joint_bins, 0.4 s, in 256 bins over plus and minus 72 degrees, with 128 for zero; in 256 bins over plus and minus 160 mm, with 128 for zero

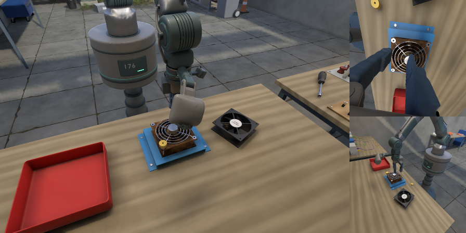R joints -2 47 87 1 46 103, 652 28 120, -1 1 -100, 98 -20 -1, 38. Torso joints 254. Camera 1027 -149 503, -67 30 -68, 40 92 1

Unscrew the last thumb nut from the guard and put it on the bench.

137 138 109 128 138 188 107 128
